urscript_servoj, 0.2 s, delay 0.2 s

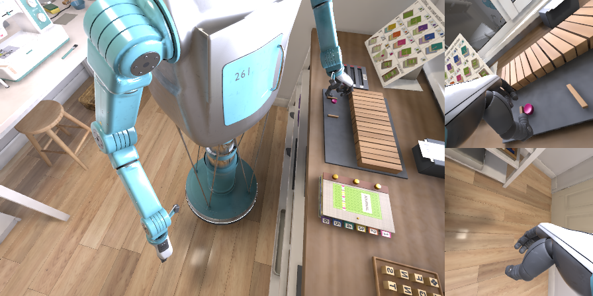R joints -22 18 7 79 2 -48 7, 144 -444 619, -51 -21 -84, 86 -24 -46, 40, tips 15 19 125, 21 74 125, 4 75 126. L joints -55 63 6 110 -3 -47 107, 209 535 789, 0 0 -100, -62 -78 0, 21, tips 17 -22 106, 17 -72 108, 6 -43 74. Torso joints 381. Base. Camera 396 -347 1464, -41 37 -84, 67 74 0
servoj([-0.3920, 0.3175, 0.1205, 1.3845, 0.0291, -0.8310, 0.1187]) # right
rq_move(149) # right
set_thumb([0.015, 0.019, 0.125]) # right
set_index([0.021, 0.074, 0.125]) # right
set_middle([0.004, 0.075, 0.126]) # right
servoj([-0.9548, 1.0925, 0.1071, 1.9178, -0.0519, -0.8251, 1.8734]) # left
rq_move(198) # left
set_thumb([0.017, -0.022, 0.106]) # left
set_index([0.017, -0.072, 0.108]) # left
set_middle([0.006, -0.043, 0.074]) # left
set_torso([0.381])
set_base([0.000, 0.000, 0.0000])

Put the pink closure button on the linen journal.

servoj([-0.3935, 0.3180, 0.1211, 1.3888, 0.0293, -0.8340, 0.1189]) # right
rq_move(147) # right
set_index([0.021, 0.074, 0.126]) # right
servoj([-0.9293, 1.0834, 0.0820, 1.8918, -0.0632, -0.8144, 1.8749]) # left
rq_move(197) # left
set_index([0.017, -0.073, 0.107]) # left
